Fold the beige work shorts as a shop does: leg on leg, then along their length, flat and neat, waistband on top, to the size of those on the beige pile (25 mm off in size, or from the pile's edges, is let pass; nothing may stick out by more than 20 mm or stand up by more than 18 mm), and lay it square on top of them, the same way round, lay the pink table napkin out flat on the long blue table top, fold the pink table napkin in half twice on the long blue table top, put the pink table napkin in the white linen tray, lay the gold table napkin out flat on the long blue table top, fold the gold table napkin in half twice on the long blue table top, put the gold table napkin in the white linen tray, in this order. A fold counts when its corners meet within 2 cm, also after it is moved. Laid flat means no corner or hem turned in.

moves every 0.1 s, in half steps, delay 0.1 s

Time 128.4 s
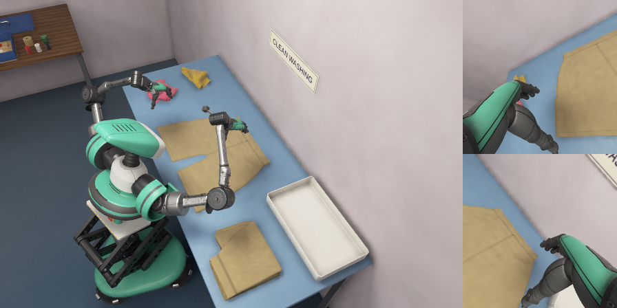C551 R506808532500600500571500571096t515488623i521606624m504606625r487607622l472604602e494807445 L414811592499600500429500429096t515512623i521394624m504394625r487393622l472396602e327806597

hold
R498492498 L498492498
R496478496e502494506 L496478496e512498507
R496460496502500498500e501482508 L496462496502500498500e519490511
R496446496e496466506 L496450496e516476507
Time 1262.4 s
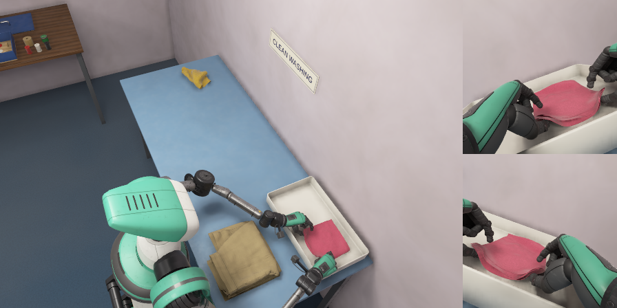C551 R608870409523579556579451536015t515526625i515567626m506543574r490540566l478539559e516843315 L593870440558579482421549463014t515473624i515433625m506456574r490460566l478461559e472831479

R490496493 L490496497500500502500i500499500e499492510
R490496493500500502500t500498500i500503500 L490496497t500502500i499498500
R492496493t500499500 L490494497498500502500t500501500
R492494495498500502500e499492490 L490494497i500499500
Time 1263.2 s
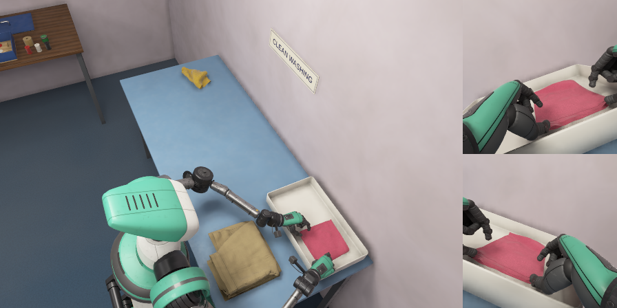C551 R604868406521581554581454537017t515525624i516570625m506543574r490540566l478539559e515842311 L589868438556581481420547462017t515476624i515431625m506456574r490460566l478461559e470829483

R498488496500500502500 L496488498500500502500
R498488496498500502500 L496488500498500502500
R498486496 L496488500498500502500
R498486496500500502500 L496488502
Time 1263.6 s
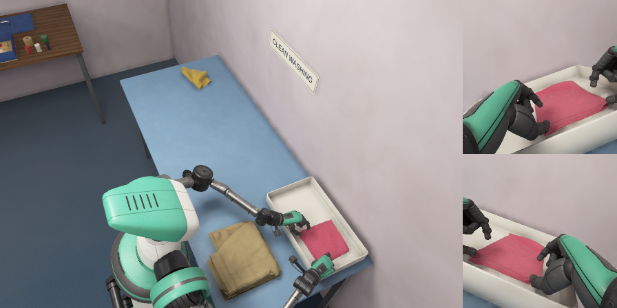C551 R603867405520582554581455537018t515524624i516570625m506543574r490540566l478539559e515841310 L588866438555581481419546462017t515476624i515431625m506456574r490460566l478461559e470828484

R498490498500500502500 L496490502500500502500
R500492498 L498492500
hold
hold
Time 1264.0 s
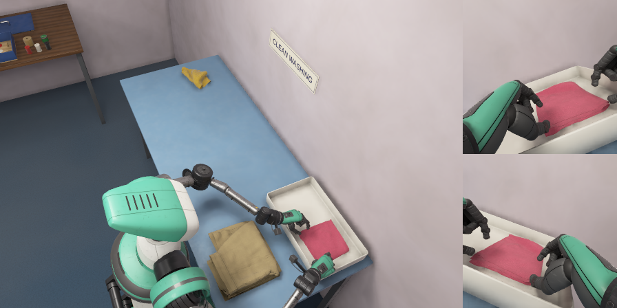C551 R603864405519582554582456537018t515524624i516570625m506543574r490540566l478539559e515840309 L587864438554582480419544462017t515476624i515431625m506456574r490460566l478461559e470827485

hold
R500496502 L498496504
R500492504498500502500 L499492508498500502500
R500488506498500504500 L499488514498500504500
R503486508498500504500 L499486516498502504500
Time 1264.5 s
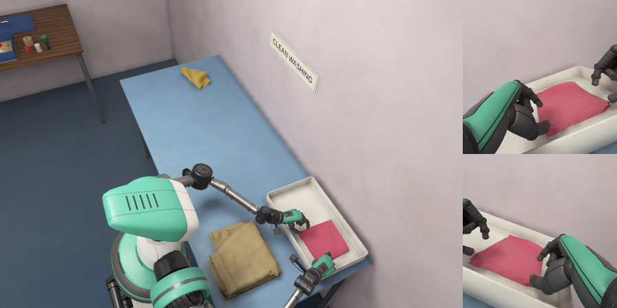C551 R603864405519582553582457538018t515524624i516570625m506543574r490540566l478539559e515840310 L587864439553582480419544462017t515476624i515431625m506456574r490460566l478461559e470826486

R503486508498500506500 L497484520496502506500
R505482510496500506500 L498482524496500506500
R505482512496500506500 L500480526497500508500
R505480514496500506500 L500482524497500508500e501472514
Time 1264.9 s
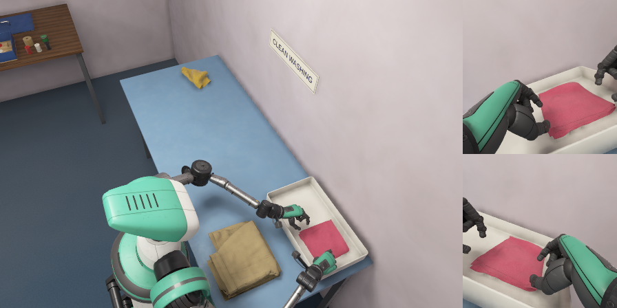C551 R604861407516584552584461538018t515524624i516570625m506543574r490540566l478539559e517839312 L587860443550584478417540461017t515476624i515431625m506456574r490460566l478461559e469823488

R507482514497500508500 L502482526497500508500
R507484516497498510500 L502486526497500508500
R509486519495498510500 L506486528497500510500
R509488521495500508500 L508488528495500510500
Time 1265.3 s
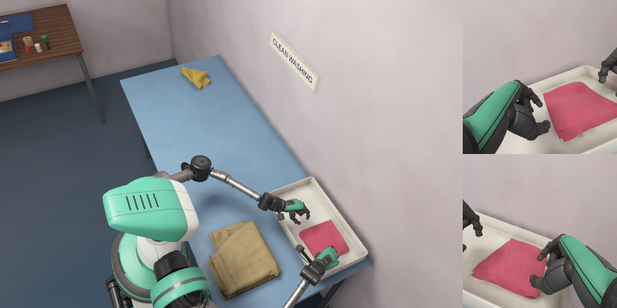C551 R605857410510586550586467540018t515524624i516570625m506543574r490540566l478539559e521837316 L587857448545586476414533461017t515476624i515431625m506456574r490460566l478461559e469818491

R512492523495500508500 L510492527495500510500
R512494525497500508500 L510494527497500510500
R512494523497500508500 L512496523497500508500
R511496521497500508500 L511496519496500506500
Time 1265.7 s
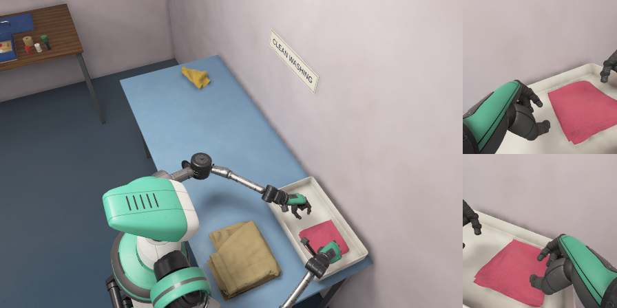C551 R607856415504588547587474541018t515524624i516570625m506543574r490540566l478539559e525835323 L589856454538588473412526460017t515476624i515431625m506456574r490460566l478461559e470814491

R509496515496500506500 L509496513496500506500
R505498512 L507498508
L504498504
hold
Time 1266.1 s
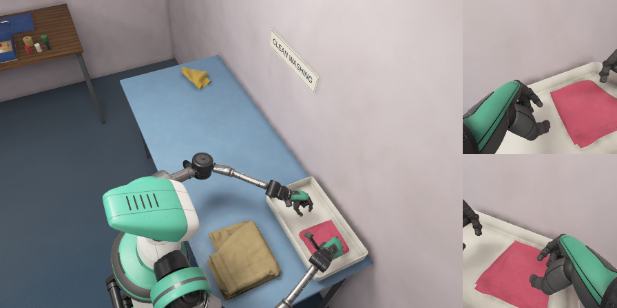C551 R609855418500589545588479542018t515524624i516570625m506543574r490540566l478539559e527834328 L591855457534589471411521459017t515476624i515431625m506456574r490460566l478461559e472812490

hold
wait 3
L498502500
hold
hold
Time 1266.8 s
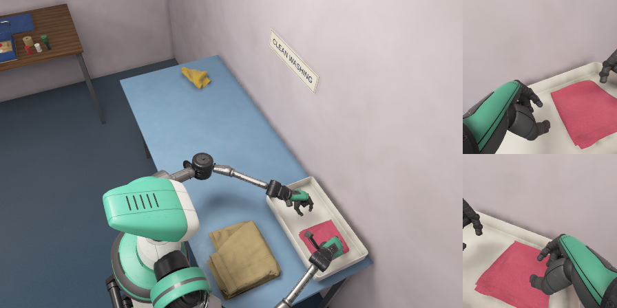C551 R609855418500589545588479541018t515524624i516570625m506543574r490540566l478539559e527834329 L591855457534589471411521459017t515476624i515431625m506456574r490460566l478461559e472813489

hold
R500500502 L502500500
R498500504500502502500 L504500500500500498500
R497502508 L504502502500502496500
R495502510502502500500 L504502502500502494500
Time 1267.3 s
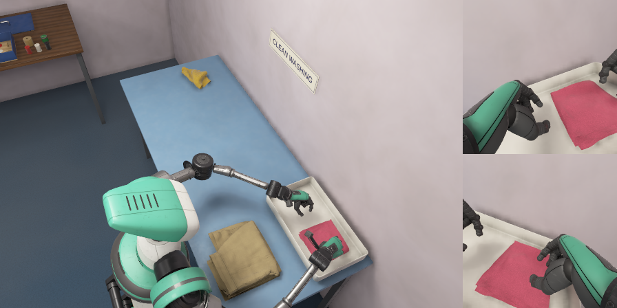C551 R609856419500589545589480541018t515524624i516570625m506543574r490540566l478539559e527834329 L591856457535589471411522459017t515476624i515431625m506456574r490460566l478461559e472813489

R495502510502502500500 L506502504500500494500
R497502510502504500500 L506502502500500494500
R497504510 L506502502500502494500
R495504512502502500500 L506502502500502494500
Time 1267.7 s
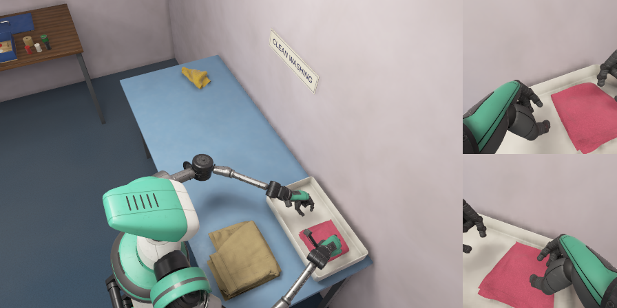C551 R608856421501589546590479539018t515524624i516570625m506543574r490540566l478539559e527835330 L593856458539587470412525460017t515476624i515431625m506456574r490460566l478461559e472814489

R495502512504502500500 L506502502500500494500
R495502510 L506502500497500492500
R497504508502502502500 L506502502497502492500
R497504508502504502500 L506502504500502494500
